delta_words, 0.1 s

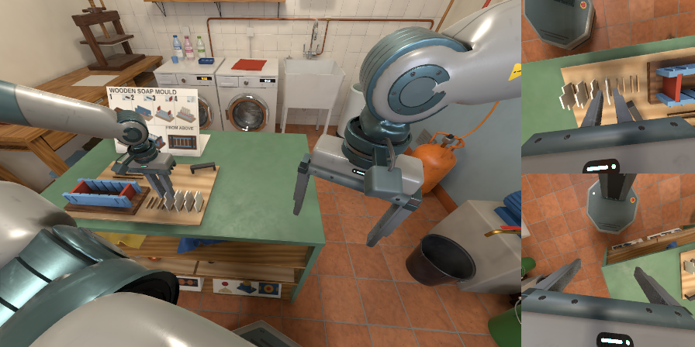R 138 320 194, 0 100 0, -88 0 47, 128. L -325 512 421, 0 100 0, -100 0 7, 24. Camera 1438, 0 70 71, 100 0 0

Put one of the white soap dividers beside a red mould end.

R right 0 L near 1 tipaway 0 close 24
